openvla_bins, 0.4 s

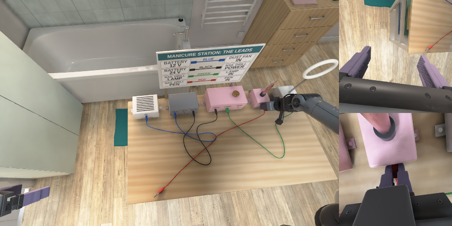R 567 -37 933, -4 3 100, 99 -9 4, 13. L -410 230 457, 21 17 96, 98 -4 -20, 94. Base. Head -19 66. Camera 1726, 0 -41 -91

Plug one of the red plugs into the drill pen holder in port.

128 128 128 127 128 128 92 128 128 128 128 128 128 255 128 128 128 128 128
